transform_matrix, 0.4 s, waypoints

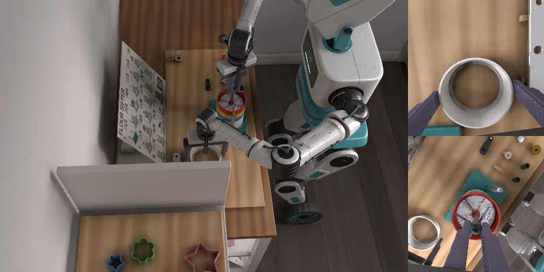R 414 49 233, 0 0 -100, -91 -41 0, 19. L 521 224 49, -1 0 -100, 100 8 -1, 128. Base. Camera 602 1020 1569, -5 -50 -86, -100 5 2
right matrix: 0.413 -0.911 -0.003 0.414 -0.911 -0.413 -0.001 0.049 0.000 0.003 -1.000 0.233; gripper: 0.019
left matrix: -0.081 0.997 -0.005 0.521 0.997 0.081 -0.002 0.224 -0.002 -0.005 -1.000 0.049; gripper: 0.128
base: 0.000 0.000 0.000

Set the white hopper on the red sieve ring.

right matrix: 0.414 -0.910 -0.002 0.414 -0.910 -0.414 0.003 0.049 -0.004 0.000 -1.000 0.180; gripper: 0.001
left matrix: -0.087 0.996 -0.001 0.521 0.996 0.087 -0.004 0.224 -0.004 -0.001 -1.000 0.048; gripper: 0.110
